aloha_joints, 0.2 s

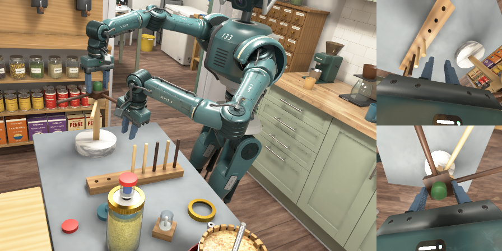R joints 100 -6 -112 41 -65 83 101, 581 13 1063, -1 0 -100, 85 53 -1, 60. L joints 61 50 -62 98 79 -86 -101, 487 221 989, 6 -21 -97, 58 -79 21, 27. Torso joints 483. Base. Camera 637 1122 1518, -33 -82 -46, -94 29 16
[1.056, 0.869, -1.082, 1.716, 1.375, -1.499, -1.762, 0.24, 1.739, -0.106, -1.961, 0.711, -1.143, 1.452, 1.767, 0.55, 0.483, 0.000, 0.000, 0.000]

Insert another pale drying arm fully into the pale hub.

[1.098, 0.839, -1.078, 1.554, 1.478, -1.622, -1.832, 0.24, 1.747, -0.103, -1.959, 0.719, -1.142, 1.454, 1.780, 0.45, 0.484, 0.000, 0.000, 0.000]
